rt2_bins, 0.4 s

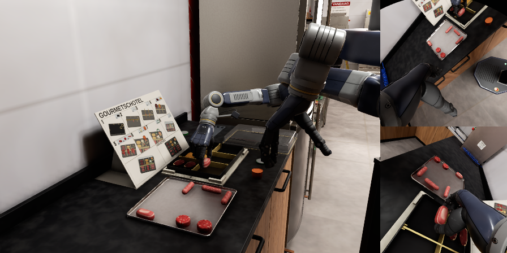R 457 -269 57, 0 1 -100, 50 87 1, 33, tips 15 13 125, 16 78 125, 6 44 71, -9 41 63, -21 39 57. L 303 185 272, -30 22 -93, -76 53 37, 96, tips 15 12 123, 21 -106 124, 4 -106 125, -13 -107 122, -28 -104 102. Base. Camera 567 792 549, -5 -95 -31, -100 6 -3

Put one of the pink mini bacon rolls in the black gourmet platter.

0 128 118 128 128 128 128 206 128 128 128 128 128 128 128 128 128 128 128 128 128 128 128 128 128 128 128 128 128 0 128 128 128 128 128 128 128 128 128 128 128 128 128 128 128 128 128 128
